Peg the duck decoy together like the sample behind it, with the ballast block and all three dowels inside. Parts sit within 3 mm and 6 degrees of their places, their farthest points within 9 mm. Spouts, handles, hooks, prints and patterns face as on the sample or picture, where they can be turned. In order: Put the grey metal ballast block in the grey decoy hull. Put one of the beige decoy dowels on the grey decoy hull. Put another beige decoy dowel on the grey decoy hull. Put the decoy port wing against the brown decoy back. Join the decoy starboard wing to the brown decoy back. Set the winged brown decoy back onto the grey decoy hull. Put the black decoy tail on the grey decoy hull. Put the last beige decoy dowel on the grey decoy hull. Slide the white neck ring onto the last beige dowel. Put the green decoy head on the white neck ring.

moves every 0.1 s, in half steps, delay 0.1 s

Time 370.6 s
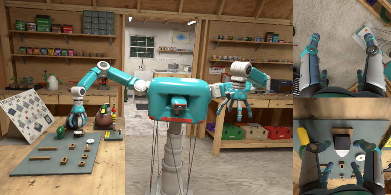C513 R390615542502598481578487439073t500456623i543500623m500543623r456500623e416529610 L603562467499600499401499513126t500573623i573500623m500427623r427500623e656532512

hold
R502510501
R503526500501502498500
R501538498503502500500
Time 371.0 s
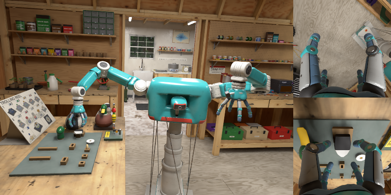C513 R390616542502598482578487439073t500456623i543500623m500543623r456500623e415531610 L603562467499600499401499513126t500573623i573500623m500427623r427500623e656532512

R500542500t500504500i496500500m500496500r504500500
R500534503t500505500i495500500m500495500r505500500
R502522501t500505500i495500500m500495500r505500500
R500510500500500500500t500505500i495500500m500495500r505500500
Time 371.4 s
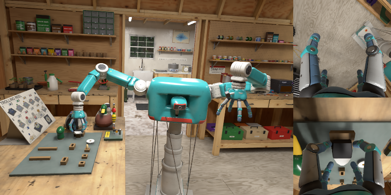C513 R390624542502598483578488439067t500460623i540500623m500540623r459500623e414534607 L603562467499600499401499513126t500573623i573500623m500427623r427500623e656532512

Rt500505499i494500499m500494499r506500499
Rt500514496i481500495m500481495r518500495
Rt500522493i469500489m500470489r529500489
Rt500524492i466500487m500468487r531500488
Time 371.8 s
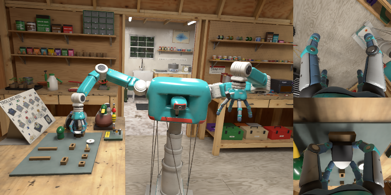C513 R390625541502599483578488439061t500462623i538500622m500537623r463500622e414534607 L603562467499600499401499513126t500573623i573500623m500427623r427500623e656532512

hold
Rm500469488
Ri468500488
hold
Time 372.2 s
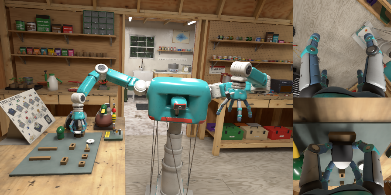C513 R390625541502599483578488439060t500463623i538500622m500536622r464500622e414534607 L603562467499600499401499513126t500573623i573500623m500427623r427500623e656532512

hold
R502476501
R499454504
R491434514
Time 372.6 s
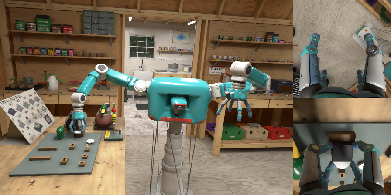C513 R390624541502599483578488439060t500463623i538500622m500536622r464500622e414534607 L603562467499600499401499513126t500573623i573500623m500427623r427500623e656532512

R481426529
R468426551
R458436569503500500500
R448454581
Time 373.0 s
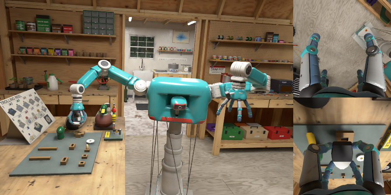C513 R386610547502599483578488438060t500463623i538500622m500536622r464500622e418526613 L603562467499600499401499513126t500573623i573500623m500427623r427500623e656532512

R444472586e516486531
R443488588
R444496586
R455500569
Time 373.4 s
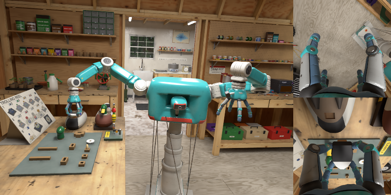C513 R373603568502599484578488438060t500463623i538500622m500536622r464500622e422522620 L603562467499600499401499513126t500573623i573500623m500427623r427500623e656532512

R470500545
R484500526
R493498512
R499498504
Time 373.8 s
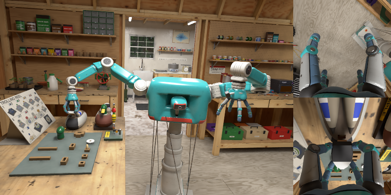C513 R367603576502599484578489438060t500463623i538500622m500536622r464500622e422522621 L603562467499600499401499513126t500573623i573500623m500427623r427500623e656532512

hold
Rm501469488
Rm501469488
Rm501469488
Rm501469488
Rm502469488
Rm502469488
R500500500500498500500t500527489i462499483m502464484r535499485
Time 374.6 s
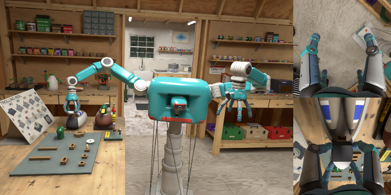C513 R367603576502599485578489438060t500463623i538500622m500536622r464500622e422522621 L603562467499600499401499513126t500573623i573500623m500427623r427500623e656532512

R502510501503498500500t500534483i454500473m501455474r544500475
R500520503t500535483i453500472m501454473r545500474
R500522503t500535483i452500472m501454473
R499520502m501454473
